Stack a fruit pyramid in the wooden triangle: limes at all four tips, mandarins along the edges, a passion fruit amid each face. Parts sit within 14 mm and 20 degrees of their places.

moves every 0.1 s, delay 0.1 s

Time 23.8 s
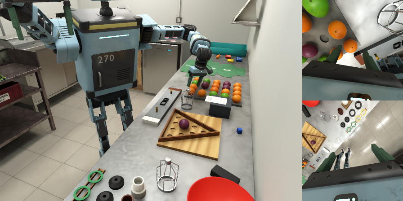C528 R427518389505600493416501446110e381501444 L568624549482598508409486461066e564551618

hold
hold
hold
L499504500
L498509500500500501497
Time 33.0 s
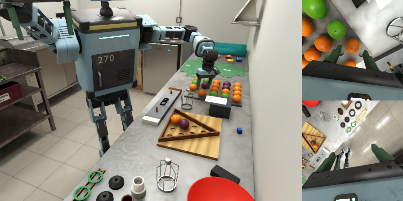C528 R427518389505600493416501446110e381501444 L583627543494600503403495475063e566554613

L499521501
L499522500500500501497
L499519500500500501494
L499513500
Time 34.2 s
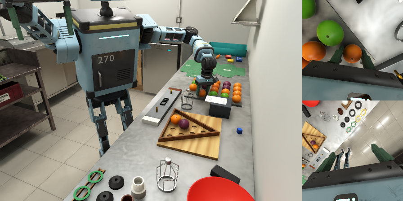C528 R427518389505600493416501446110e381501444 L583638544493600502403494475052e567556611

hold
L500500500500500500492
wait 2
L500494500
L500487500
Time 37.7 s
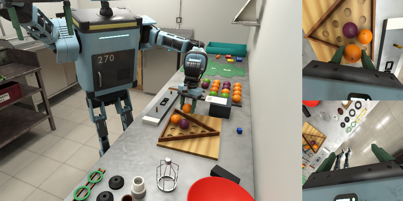C528 R427518389505600493416501446110e381501444 L544624468495600493425500566051e563566546

L499524499
L499524499
L499521499501500500500
L500513499
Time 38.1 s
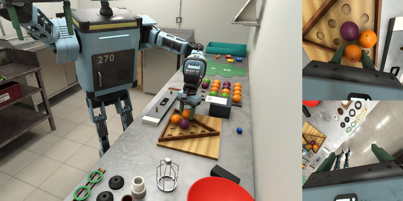C528 R427518389505600493416501446110e381501444 L544634468495600494425500566051e561570545

L500508499500500500510
L500504500
L499502501
hold
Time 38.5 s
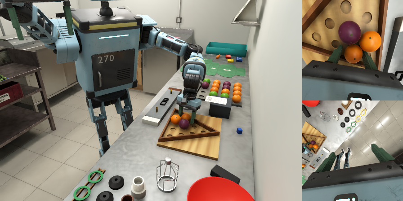C528 R427518389505600493416501446110e381501444 L544637467495600494425500566061e560571545

L500501500
hold
hold
hold
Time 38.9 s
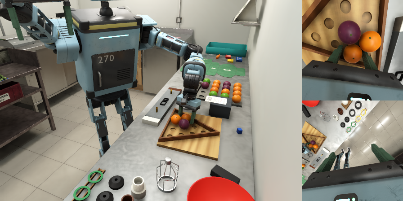C528 R427518389505600493416501446110e381501444 L544637467495600494425500566061e560571545

hold
L500494500
L500486500
L501474500
L505466503500498500505
L518468512499494498500
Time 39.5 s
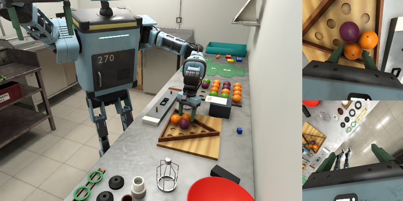C528 R427518389505600493416501446110e381501444 L544631467495600494425500566061e561568545

L533478522498490497500e515485529
L542486528497488497500e516487536
L544490530497486497500
L545492530497485496500
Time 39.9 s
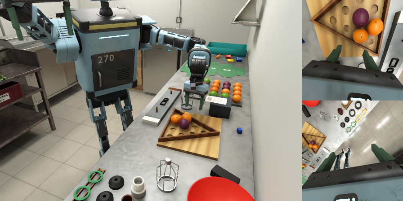C528 R427518389505600493416501446110e381501444 L556621475499600491417505555066e567562556

L545491529496485495500
L545494530496485495500
L545496530496484496500
L546498531497483496500
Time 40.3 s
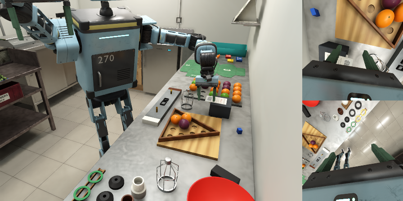C528 R427518389505600493416501446110e381501444 L578617490510598485406514532066e571559576

L546500531497484495500e501493530
L546500531496484495500
L546499531496484495500
L546500531496484496500
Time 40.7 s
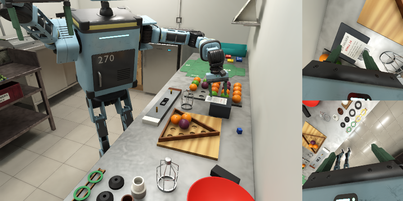C528 R427518389505600493416501446110e381501444 L595617502519597484403520510066e572558586

L546502531497485496500
L544508530497486496500
L540515528497487496500
L534517524497489496500
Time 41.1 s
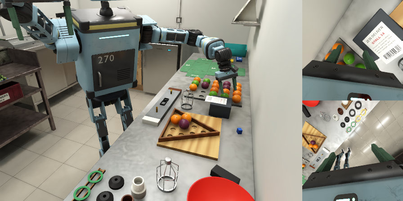C528 R427518389505600493416501446110e381501444 L617619517529594484405527484066e571558596

L527516519498492497500
L519512513499495498500
L511508507499497499500
L504504503
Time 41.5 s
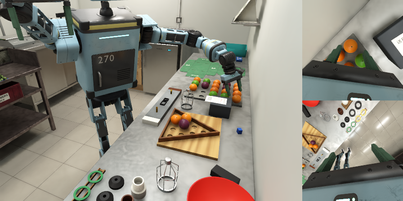C528 R427518389505600493416501446110e381501444 L628625524534593485408529474066e570559597

L501501501
hold
hold
L501503499e501498497
L502508498500500500497
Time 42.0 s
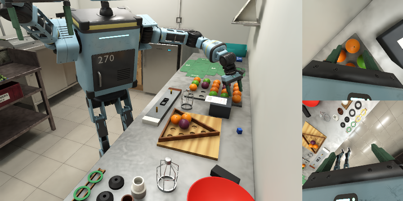C528 R427518389505600493416501446110e381501444 L629626525534593485408529473066e570559596

L505514497
L507519498
L506519497501499500497
L505516498501499500494
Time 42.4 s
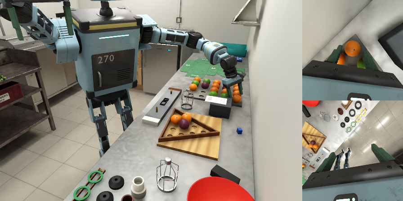C528 R427518389505600493416501446110e381501444 L631632524534593485408529473060e570562592

L504510498
L503506499
L501503499
hold
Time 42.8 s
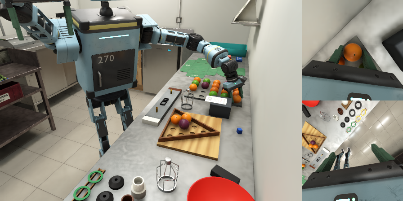C528 R427518389505600493416501446110e381501444 L632636523534593486409530472057e570563590

hold
L500500500500500500492
hold
L500500500500500500492
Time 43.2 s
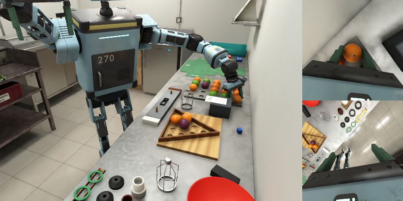C528 R427518389505600493416501446110e381501444 L632636523534593486409530472053e570563590

hold
hold
hold
L500494500500500500492
L500485500
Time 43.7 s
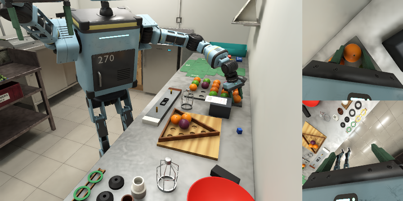C528 R427518389505600493416501446110e381501444 L632636523534593486409530472050e570563590

L500471500
L498461499500498501500
L489458491500494502500
L478463481500491504500
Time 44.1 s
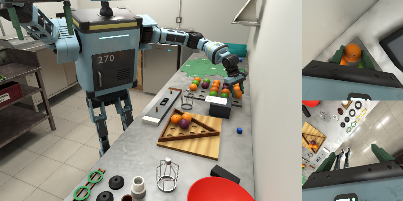C528 R427518389505600493416501446110e381501444 L632625523534593486409529471050e571560592

L468471472500489505500e503491485
L462479467500489506500e503493479
L458489465500488506500e502498475
L457495465500487506500e501502471
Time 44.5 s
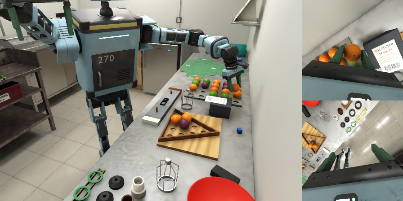C528 R427518389505600493416501446110e381501444 L619612512529595491412523458050e572556587

L456499464500487506500e499503468
L457500464500487507500e498503467
L456500464500486507500e496504465
L456502464500486507500e495505464
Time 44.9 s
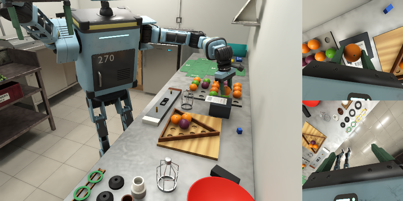C528 R427518389505600493416501446110e381501444 L600611497521598495421515441050e571557574

L456502463499487506500e492504464
L457506464500487506500e490506463
L457507464499487506500e488507463
L457511464500487506500e486509463
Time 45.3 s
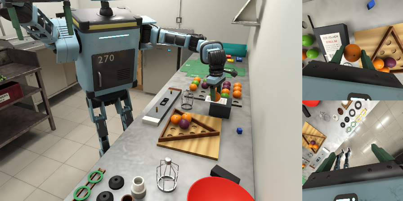C528 R427518389505600493416501446110e381501444 L581612481513599499433508426050e568559558

L458510464499488506500e484509464
L458512465499489505500e482509465
L464511469499491504500
L470511476500493503500
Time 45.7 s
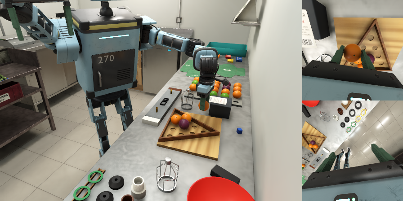C528 R427518389505600493416501446110e381501444 L563617465504600500447502415050e561563542

L480508484500496503500
L488505490499498502500
L495502495
L499501499500499500500
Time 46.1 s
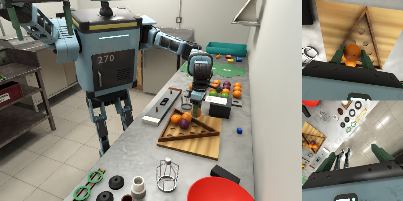C528 R427518389505600493416501446110e381501444 L553621457500600500454500411050e555566534

hold
L500500500
hold
L500504500
L501510500
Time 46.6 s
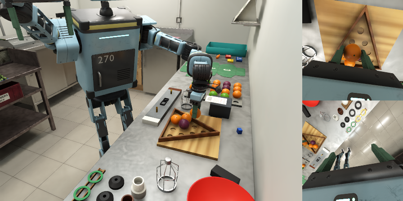C528 R427518389505600493416501446110e381501444 L553621457500600500454500411050e555566534

L501519501
L501524501
L501523500500501499500
L501518500
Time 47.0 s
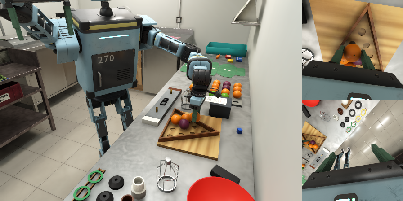C528 R427518389505600493416501446110e381501444 L554628457500600500454500411050e554569534

L501512500
L501508500500500500510
L500504500
L500502501
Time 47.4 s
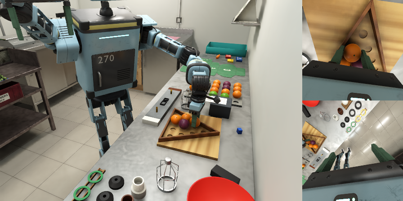C528 R427518389505600493416501446110e381501444 L554634457501600500454500411052e553572533

hold
hold
hold
hold
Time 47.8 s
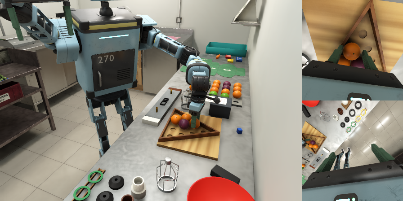C528 R427518389505600493416501446110e381501444 L554634457501600500453500412059e553572533

L501496501
L501489502500500500507
L503475505500501500500e509486506
L506467512500502500500e513482512
L515473527500504501500e520487527
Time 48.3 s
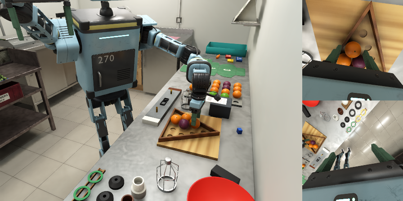C528 R427518389505600493416501446110e381501444 L554629458501600500453501412066e555569535

L522485541500506501500e524493540
L526492549501507501500e524496547
L527491549500508500500e521494548
L526492548500509500500e517493548
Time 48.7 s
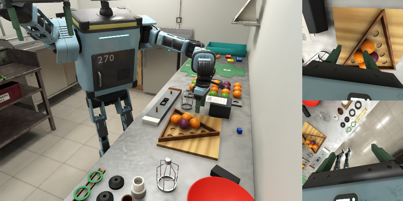C528 R427518389505600493416501446110e381501444 L564620476500600500445500417066e566565555

L526493548501509501500
L526495549501509501500
L526498550500509500500
L527499549500510500500
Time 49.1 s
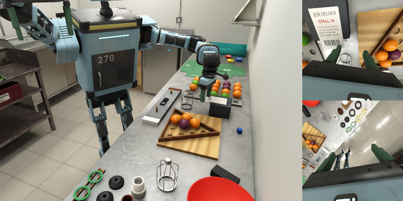C528 R427518389505600493416501446110e381501444 L575618497500600500434500425066e571562576

L527500549501510500500
L526501549501509501500
L526502548500509501500
L527505548500509500500
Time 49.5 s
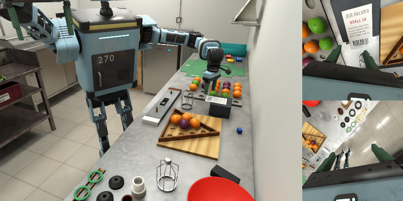C528 R427518389505600493416501446110e381501444 L587618519500600500424500435066e571558595

L526507549501509500500
L525509549501508500500
L525510547500507500500
L522510540500506500500
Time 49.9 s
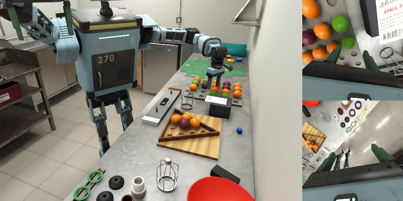C528 R427518389505600493416501446110e381501444 L598621540500600500416500446066e567555610

L518510533500505500500
L512508522500503500500
L507506514500502500500
hold
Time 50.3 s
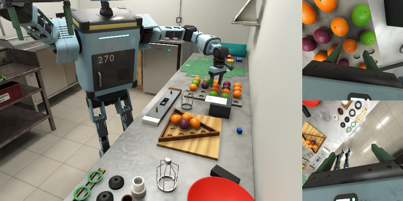C528 R427518389505600493416501446110e381501444 L605625552500600500413500451066e565553615

L501501502
hold
hold
L500504500
L500509500500500500497
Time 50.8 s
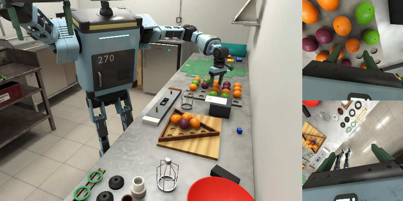C528 R427518389505600493416501446110e381501444 L606626553500600500412500452066e565553615

L500516499
L500522499500500500494
L500523500
L500519500500500500497
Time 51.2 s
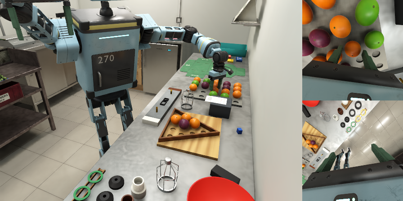C528 R427518389505600493416501446110e381501444 L606634553500600500412500452060e566555613

L500512500
L499507499
L500504499
hold
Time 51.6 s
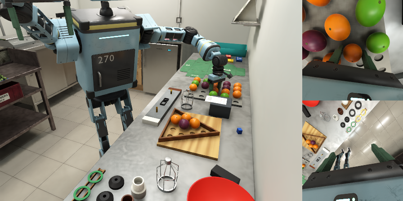C528 R427518389505600493416501446110e381501444 L606638553500600500412500452057e566557612

L500500500
L500499500500500500492
hold
L500500500500500500492
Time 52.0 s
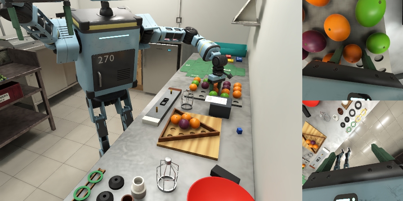C528 R427518389505600493416501446110e381501444 L606638553500600500412500452053e566557612

hold
hold
hold
L500494500500500500492
L500486500
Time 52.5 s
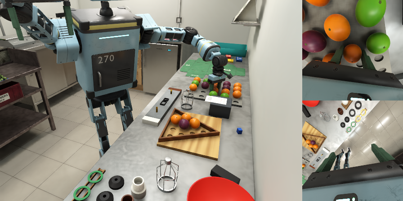C528 R427518389505600493416501446110e381501444 L606638553500600500412500452051e566557612

L500473500
L499463498500501500500
L494461488
L487466474501502500500
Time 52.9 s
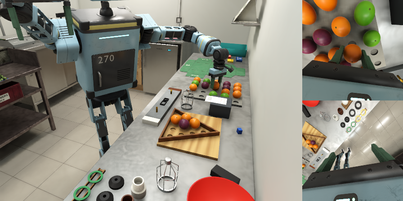C528 R427518389505600493416501446110e381501444 L605625552500600500412500452051e565554615

L481477462501503500500e508501480
L477486455
L476489452500502500500
L475491453500503500500
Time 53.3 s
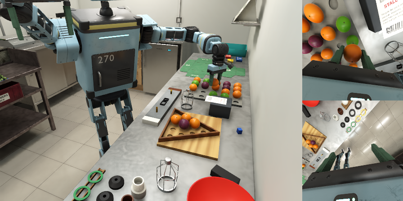C528 R427518389505600493416501446110e381501444 L595616533500600501410500456051e569555604

L475492453499503500500
L474494452499503500500
L474497451500503500500
L475499451500503500500e503505456
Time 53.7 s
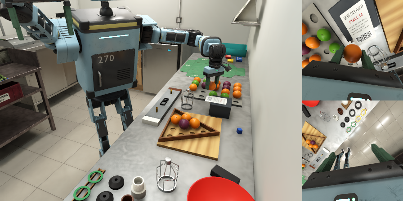C528 R427518389505600493416500446110e381501444 L584613512500600501408500460051e571559587

L475500451500503500500e500504455
L475500452499503500500e497505455
L474502452499503500500e494505454
L474506452500503500500
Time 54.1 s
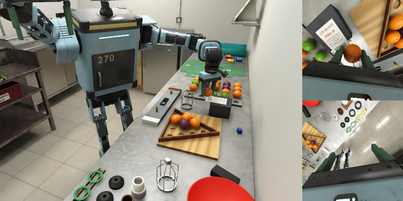C528 R427518389505600493416501446110e381501444 L575613494500600500407500463051e571560572

L475507452500503500500
L475507452
L475507453499502499500
L475507453499503499500
